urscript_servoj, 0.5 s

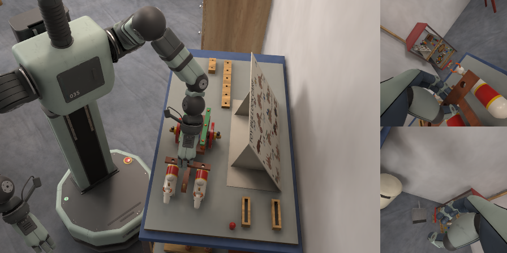R joints 139 79 46 124 55 16 -56, 469 -334 184, 8 0 -100, 99 9 8, 24, tips 13 21 105, 20 57 105, 6 58 105, -8 34 55. L joints 138 -11 -18 115 -48 3 -40, 482 131 154, -1 0 -100, -67 74 1, 17, tips 12 -23 104, 20 -52 105, 5 -52 106, -8 -35 50. Torso joints 736. Base. Camera 996 -286 1171, -47 41 -78, 63 77 2
servoj([2.4262, 1.3794, 0.7960, 2.1649, 0.9612, 0.2826, -0.9740]) # right
rq_move(178) # right
set_thumb([0.013, 0.021, 0.105]) # right
set_index([0.020, 0.057, 0.105]) # right
set_middle([0.006, 0.058, 0.105]) # right
set_ring([-0.008, 0.034, 0.055]) # right
servoj([2.4064, -0.1901, -0.3193, 2.0066, -0.8300, 0.0533, -0.7044]) # left
rq_move(202) # left
set_thumb([0.012, -0.023, 0.104]) # left
set_index([0.020, -0.052, 0.105]) # left
set_middle([0.005, -0.052, 0.106]) # left
set_ring([-0.008, -0.035, 0.050]) # left
set_torso([0.736])
set_base([0.000, 0.000, 0.0000])

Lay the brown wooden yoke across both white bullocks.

servoj([2.4281, 1.3806, 0.7969, 2.1676, 0.9636, 0.2830, -0.9727]) # right
servoj([2.3192, -0.1873, -0.1332, 1.8303, -0.6438, 0.0455, -0.5870]) # left
rq_move(249) # left
set_thumb([0.013, -0.028, 0.103]) # left
set_index([0.019, -0.050, 0.105]) # left
set_middle([0.005, -0.049, 0.105]) # left
set_base([0.000, 0.000, 0.0003])
